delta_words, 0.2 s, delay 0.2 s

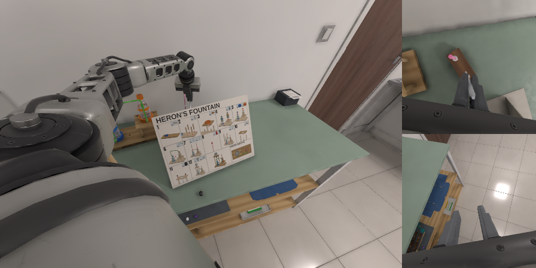R 502 188 -33, 41 82 41, 71 0 -71, 31. L -57 378 667, 3 95 31, 99 0 -11, 5. Base. Head 45 43. Camera 574, 0 69 73, 100 0 0

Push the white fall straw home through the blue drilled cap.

R right 0 L left 10 up 71 near 7 tipaway 3 tipleft 1 close 5 B500500500 E499500
